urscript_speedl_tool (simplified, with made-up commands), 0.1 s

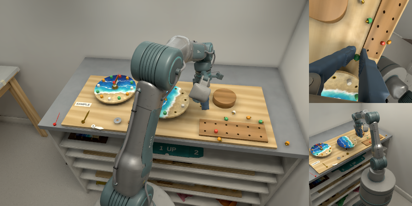R 190 709 677, 11 95 -28, -9 -27 -96, 14. Base. Camera 789, -4 71 71, 100 5 0

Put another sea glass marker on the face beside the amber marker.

speedl(in_tool([-0.191, 0.004, -0.171, -0.19, 1.22, 0.09]), a=5)
rq_move(226)
set_base([0.000, 0.000, 0.00])
